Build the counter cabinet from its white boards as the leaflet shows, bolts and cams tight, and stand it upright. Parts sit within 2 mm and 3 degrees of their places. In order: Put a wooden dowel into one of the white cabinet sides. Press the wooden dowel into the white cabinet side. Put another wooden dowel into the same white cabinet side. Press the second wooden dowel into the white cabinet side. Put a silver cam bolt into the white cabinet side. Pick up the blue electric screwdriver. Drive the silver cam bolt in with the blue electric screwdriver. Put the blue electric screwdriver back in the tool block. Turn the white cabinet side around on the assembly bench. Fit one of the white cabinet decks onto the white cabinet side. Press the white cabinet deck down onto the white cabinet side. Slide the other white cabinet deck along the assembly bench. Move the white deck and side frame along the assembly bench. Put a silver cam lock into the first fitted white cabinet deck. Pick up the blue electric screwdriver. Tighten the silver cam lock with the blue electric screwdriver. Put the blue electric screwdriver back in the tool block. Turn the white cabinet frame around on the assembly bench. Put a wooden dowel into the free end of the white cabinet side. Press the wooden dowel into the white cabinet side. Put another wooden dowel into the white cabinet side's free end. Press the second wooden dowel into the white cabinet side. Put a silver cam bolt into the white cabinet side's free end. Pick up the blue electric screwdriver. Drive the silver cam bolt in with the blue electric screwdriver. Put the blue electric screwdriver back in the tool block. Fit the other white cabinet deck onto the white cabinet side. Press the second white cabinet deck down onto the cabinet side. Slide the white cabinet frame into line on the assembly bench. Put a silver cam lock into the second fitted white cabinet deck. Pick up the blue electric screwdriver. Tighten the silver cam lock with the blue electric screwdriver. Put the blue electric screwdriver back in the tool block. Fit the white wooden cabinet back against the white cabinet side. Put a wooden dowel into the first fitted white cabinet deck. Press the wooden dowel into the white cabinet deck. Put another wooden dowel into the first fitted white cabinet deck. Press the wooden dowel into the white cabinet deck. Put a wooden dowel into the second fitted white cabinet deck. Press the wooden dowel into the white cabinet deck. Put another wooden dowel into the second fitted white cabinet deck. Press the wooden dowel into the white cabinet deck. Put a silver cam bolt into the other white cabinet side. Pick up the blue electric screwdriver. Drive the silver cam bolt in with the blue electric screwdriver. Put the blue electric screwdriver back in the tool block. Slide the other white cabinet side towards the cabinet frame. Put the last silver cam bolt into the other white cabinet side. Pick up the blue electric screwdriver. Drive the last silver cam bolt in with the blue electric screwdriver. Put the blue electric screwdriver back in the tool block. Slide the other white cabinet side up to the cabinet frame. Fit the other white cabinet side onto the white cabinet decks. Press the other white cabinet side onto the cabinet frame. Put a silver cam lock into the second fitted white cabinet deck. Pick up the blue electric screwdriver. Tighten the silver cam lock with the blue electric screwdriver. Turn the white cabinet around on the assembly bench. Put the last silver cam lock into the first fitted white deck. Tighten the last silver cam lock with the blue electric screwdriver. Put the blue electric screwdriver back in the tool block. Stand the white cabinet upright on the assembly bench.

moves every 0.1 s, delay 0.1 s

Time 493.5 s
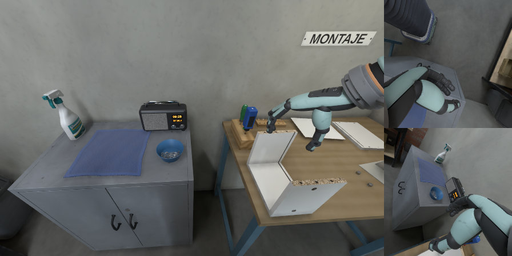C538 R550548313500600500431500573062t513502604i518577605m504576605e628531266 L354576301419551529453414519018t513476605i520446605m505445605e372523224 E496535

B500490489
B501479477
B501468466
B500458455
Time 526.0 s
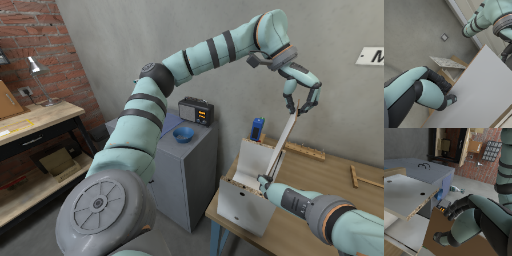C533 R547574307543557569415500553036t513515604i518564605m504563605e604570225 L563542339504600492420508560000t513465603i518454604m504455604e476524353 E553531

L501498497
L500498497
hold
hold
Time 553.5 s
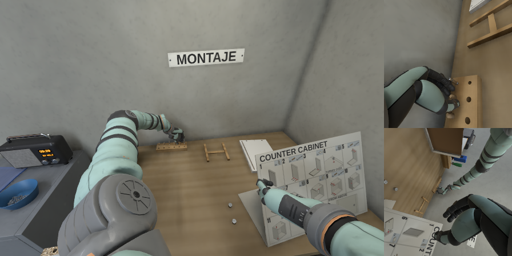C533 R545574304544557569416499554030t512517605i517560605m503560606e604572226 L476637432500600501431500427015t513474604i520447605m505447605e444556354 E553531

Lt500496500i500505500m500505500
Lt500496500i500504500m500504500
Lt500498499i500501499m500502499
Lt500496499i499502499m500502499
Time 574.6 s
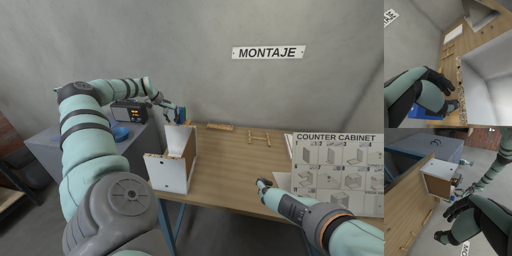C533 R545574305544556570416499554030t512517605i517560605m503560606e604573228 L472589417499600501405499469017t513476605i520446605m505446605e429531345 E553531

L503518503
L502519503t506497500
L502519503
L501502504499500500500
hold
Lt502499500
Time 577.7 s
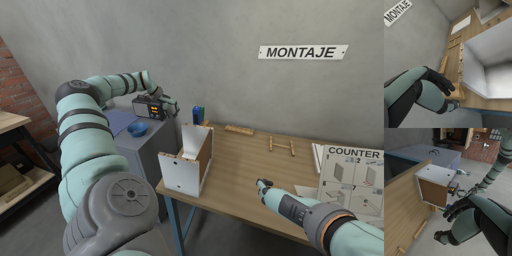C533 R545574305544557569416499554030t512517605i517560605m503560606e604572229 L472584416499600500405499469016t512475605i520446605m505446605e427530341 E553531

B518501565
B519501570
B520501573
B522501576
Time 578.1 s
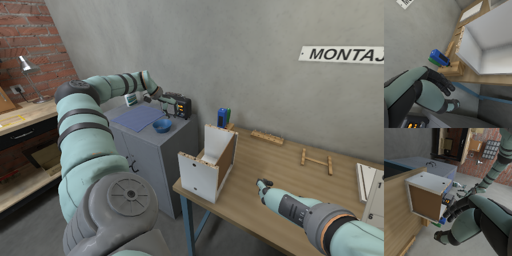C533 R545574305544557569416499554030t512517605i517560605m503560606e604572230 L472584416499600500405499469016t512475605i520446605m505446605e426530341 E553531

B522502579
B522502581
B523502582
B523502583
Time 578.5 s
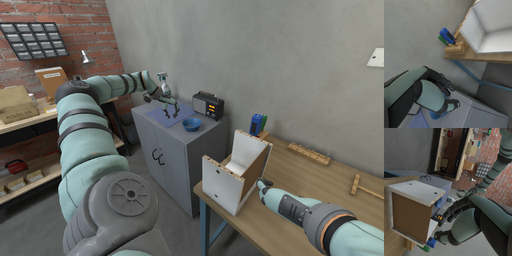C533 R545574305544557569416499554030t512517605i517560605m503560606e604572230 L472584416499600500405499469016t512475605i520446605m505446605e426530341 E553531

B523502583
B523502582
B523502580
B522501578
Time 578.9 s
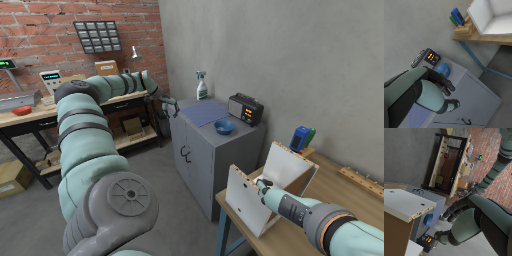C533 R545574304544557569416499554030t512517605i517560605m503560606e605572230 L472584416499600500405499469016t512475605i520446605m505446605e426530341 E553531

B521501575
B520502571
L499498498 B519502568
B517501563
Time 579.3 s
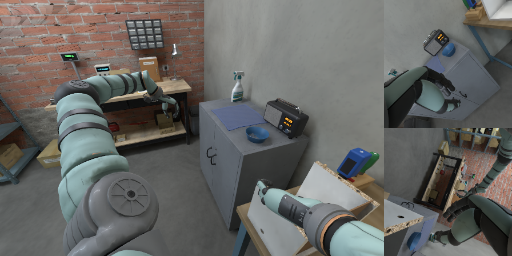C533 R545574304544557569416499554030t512517605i517560605m503560606e604572230 L472584416499600500405499469016t512475605i520446605m505446605e426530341 E553531

B516501558
B514501552
B513501546
B511500539
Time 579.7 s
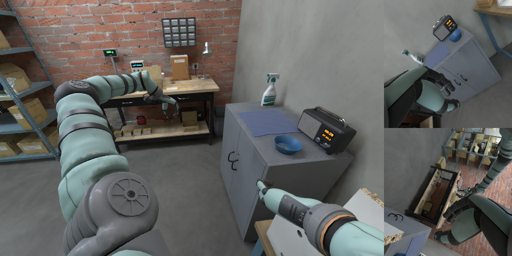C533 R545574304544557569416499554030t512517605i517560605m503560606e604572228 L472584416499600500405499469016t512475605i520446605m505446605e427530341 E553531

B509500532
B507500525
B505500518
B503500511
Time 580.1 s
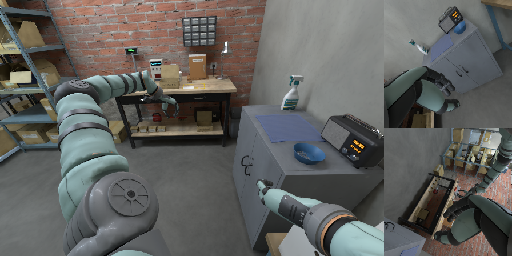C533 R545574304544557569416499554030t512517605i517560605m503560606e604572226 L472584416499600500405499469016t512475605i520446605m505446605e428530342 E553531

hold
hold
hold
E497500
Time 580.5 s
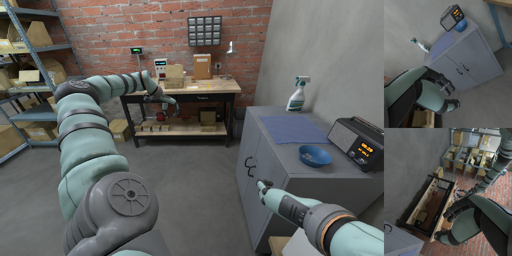C533 R545574304544557569416499554030t512517605i517560605m503560606e604572226 L472584416499600500405499469016t512475605i520446605m505446605e429530342 E553531

E482501
E456502
E424504
E393505
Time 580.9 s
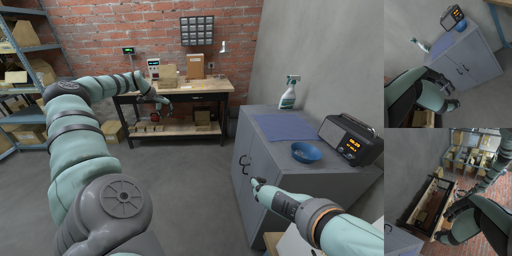C534 R537574309537557574411499545030t512517605i517560605m503560606e604572237 L453584412499600500409499459016t512475605i520446605m505446605e417530334 E547531

E368506
E352507
E344507
E345507
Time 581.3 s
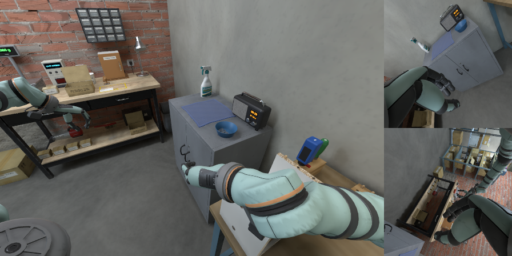C536 R490573317491557582401499490030t512517605i517560605m503560606e585571293 L363583359499600500445499416016t512475605i520446605m505446605e376529274 E514533

E356507
E377506
E405504
E438503
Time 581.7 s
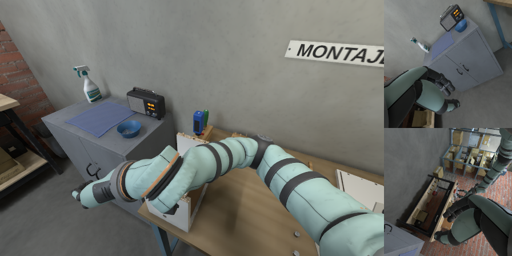C538 R444573297446557562424499435030t512517605i517560605m503560606e536571331 L316582258499600499503499400016t512475605i520446605m505446605e375529196 E479535

hold
hold
hold
hold
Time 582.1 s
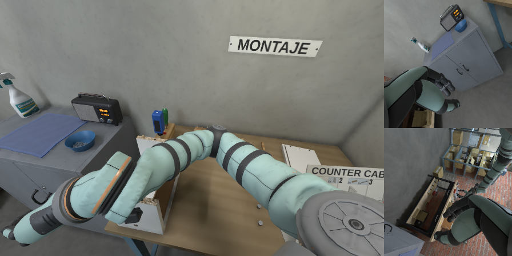C538 R435573287437557553436499424030t512517605i517560605m503560606e520571335 L314582229500600499519499402016t512475605i520446605m505446605e382529176 E470535

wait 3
Ri501502501m500501500
Rt500493501i501510502m500506501
Rt500483501i501517501m501515501
Rt501475499i502524499m502524500
Rt501478498m502524499
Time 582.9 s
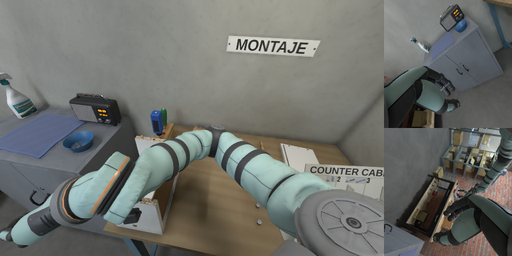C538 R434573287437557553436499423051t512508606i518572607m504569607e520571335 L314582229500600499519499402016t512475605i520446605m505446605e382529176 E470535

Ri501513497
hold
hold
R502496500500501500500t500501501i501500500m500500499
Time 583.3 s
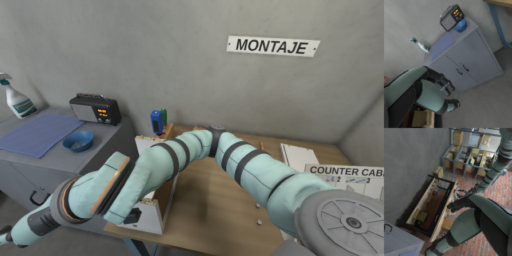C538 R434573287437557553436499423081t513490604i520586605m505589606e520571335 L314582229500600499519499402016t512475605i520446605m505446605e382529176 E470535

R502484500498504498500t500510501i500495500m500494500
R501470500495508497500t500512501i500490500m500488500
R501456503492513495500t500511500m500488500
R503446506490518492500t500509500m500488500
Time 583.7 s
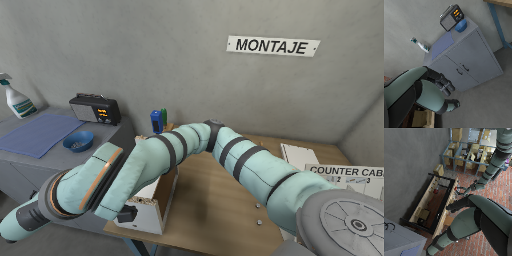C538 R435564287444562555429498429070t513498604i519578607m505582605e514558335 L314582229499600499519499402016t512475605i520446605m505446605e382529176 E470535

R505444511489522491500t500507500i501494499m500488500
R508446515490524492500t500510499i501490500m500488500
R511453519491526492500t500501498i500489500m500488500
R514460523491526492500t500504499i500489500m500488500
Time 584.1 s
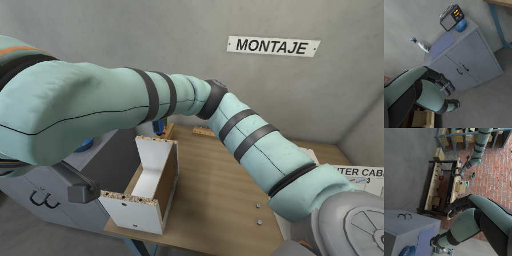C538 R438541293472576558410499457047t513509605i520569606m505568605e514527332 L314582229500600499519499402016t512475605i520446605m505446605e383529176 E470535

R516466528492527492500t500508500i500488500m500488500e514456489
R518473532494527493500t500511500i500489500m500495500
R520480535496527493500t500511500i500494500m500495500
R522485539497528494500m500499500
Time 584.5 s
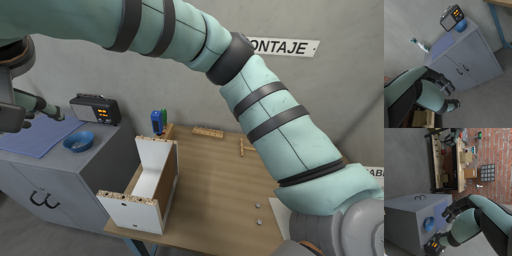C538 R445529306505584554400508496027t513517605i520556606m505556605e522510328 L314582229500600499519499402016t512475605i520446605m505446605e382529176 E470535

R525490543499528495500t500503499i500496499m500495499
R529496546500528496500t500501500i500499500m500499500
R531502548501527497500t500501500i500498500e520493501
R532507549502526498500t500508498i499497499m500497499e519499504
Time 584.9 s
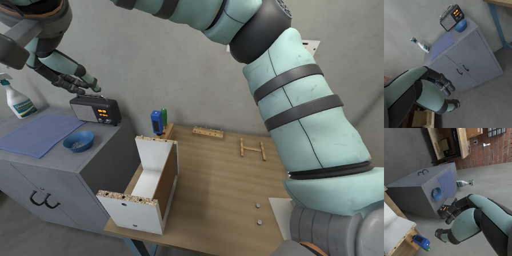C538 R457526325532584544409515538019t513521604i520553605m505553605e532503327 L314582229500600499519499402016t512475605i520446605m505446605e382529176 E470535

R532512549503524499500t500502500i499500500m501500500e519503507
R533514548504523501500t500503499i500499499m500499499e520506508
R533517547504522502500t500507499i500497499m500497499e521510510
R533520546504520503500t500500501i501501500m500501500
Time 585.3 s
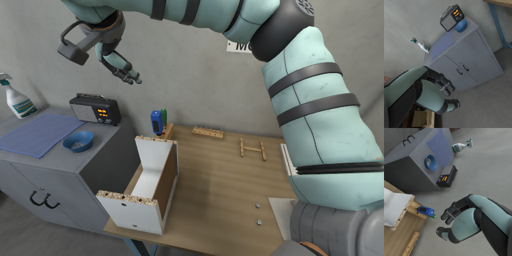C538 R471531346546583532428513569014t513525604i520552605m505552605e541505330 L314582229500600499519499402016t512475605i520446605m505446605e382529176 E470535

R533522545505518504500m500502501
R533524544505517504500
R533525543505517506500
R533527542504516507500
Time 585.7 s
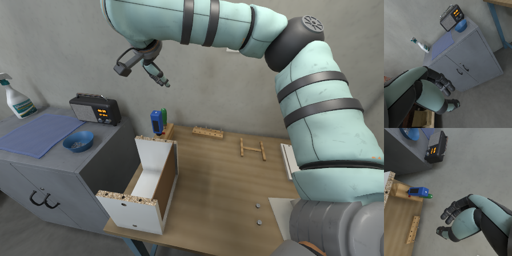C538 R485541366548584524450504586015t513526605i520553605m505554605e552512334 L314582229500600499519499402016t512475605i520446605m505446605e382529176 E470535

R532529541504514507500
R532529540504514508500
R532530539504513509500
R532532538504512509500
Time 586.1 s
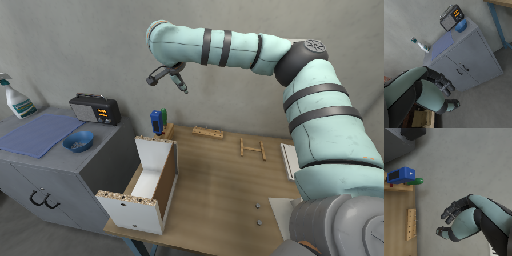C538 R498554384543589518471495596016t513525605i520553605m505554605e561522337 L314582228500600499519499402016t512475605i520446605m505446605e382529176 E470535

R531534537503512510500
R530535536503511511500
R530537535503510511500
R529538534502509510500
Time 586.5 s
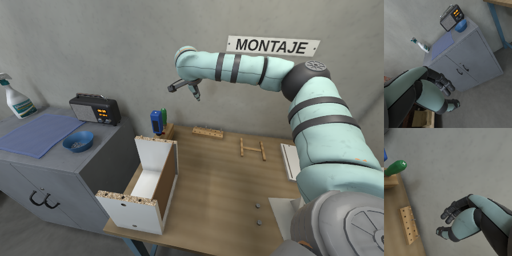C538 R511570400532594515490488599016t513525605i520553605m505554605e569532339 L314582228500600499519499402016t512475605i520446605m505446605e382529176 E470535

R528540533502508510500
R527542531502507511500
R525545529502506511500
R522547527501506510500
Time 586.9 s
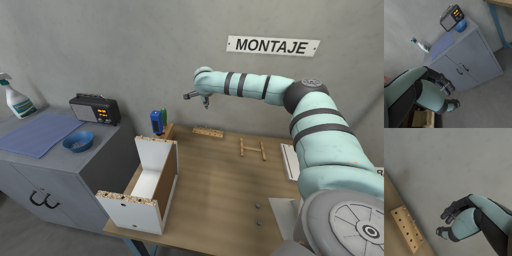C538 R523589415519597514505485599016t513525605i520553605m505554605e573542339 L314582228500600499519499402016t512475605i520446605m505446605e382529176 E470535

R520549525501505509500
R517551522501504508500
R514553519501503507500
R510553515501502506500
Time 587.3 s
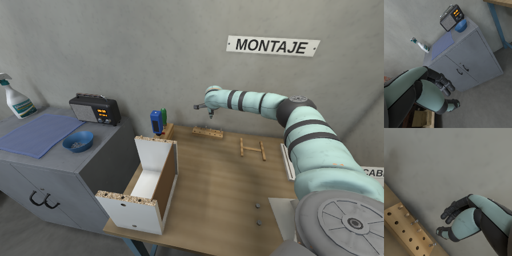C538 R530611425508599513514486598016t513525605i520553605m505554605e570555340 L314582228499600499519499402016t512475605i520446605m505446605e382529176 E470535

R506545510501502504500
R503533506500501503500
R501518502
hold
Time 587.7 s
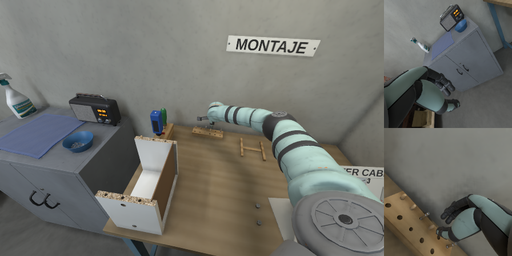C538 R533629430503599513517487598016t513525605i520553605m505554605e565564341 L314582228499600499519499402016t512475605i520446605m505446605e382529176 E470535

hold
hold
hold
hold
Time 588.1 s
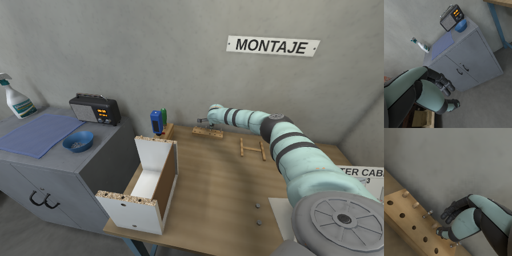C538 R533629430503599513517486598016t513525605i520553605m505554605e565564341 L314582228499600499519499402016t512475605i520446605m505446605e382529176 E470535

R499499500
R498499500
hold
hold
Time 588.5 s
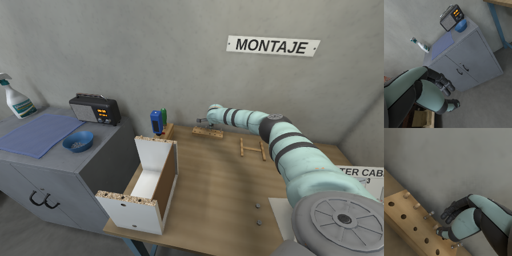C538 R532629430503599513517487598016t513525605i520553605m505554605e564564341 L314582228500600499519499402016t512475605i520446605m505446605e382529176 E470535

hold
R502505500
R502511501
R502513501
R501511501
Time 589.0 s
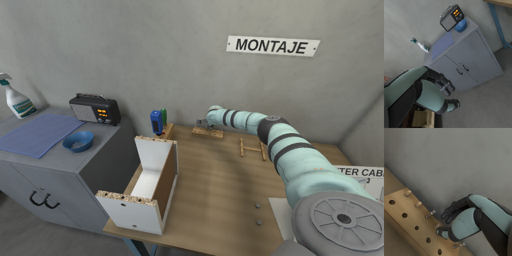C538 R532633430502599513517487598016t513525605i520553605m505554605e562567341 L314582228499600499519499402016t512475605i520446605m505446605e382529176 E470535

R501505500
hold
hold
hold
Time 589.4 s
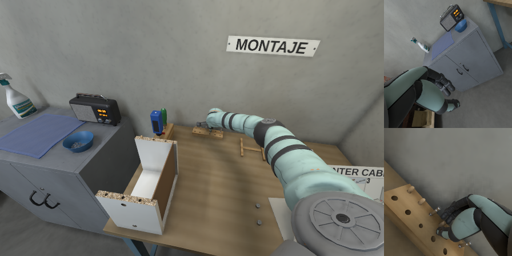C538 R533635431503599513517487598015t513526605i520553605m505554605e561568341 L314582228500600499519499402016t512475605i520446605m505446605e382529176 E470535

Rt500499500
hold
Rt500504500i500498500m500496500
Rt500505500i500496500m500495500
